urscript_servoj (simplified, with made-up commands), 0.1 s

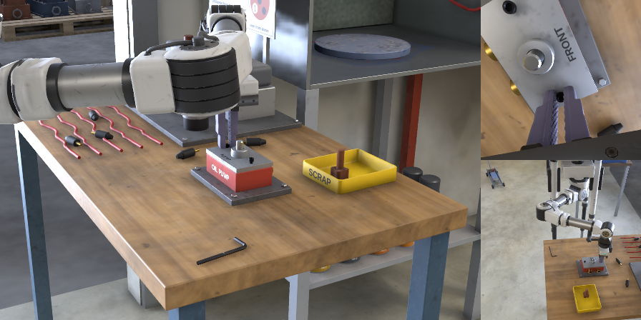R joints 46 96 -87 109 -84 90 166, 708 74 72, 1 0 -100, -98 21 -1, 9. Torso joints 586. Base. Camera 111 -1075 528, 45 82 -36, 88 -48 1
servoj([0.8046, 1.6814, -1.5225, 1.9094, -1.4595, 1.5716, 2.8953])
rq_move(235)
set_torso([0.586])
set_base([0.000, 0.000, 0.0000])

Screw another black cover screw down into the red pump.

servoj([0.8048, 1.6799, -1.5237, 1.9098, -1.4610, 1.5708, 2.8785])
rq_move(211)
set_base([0.000, 0.000, 0.0001])
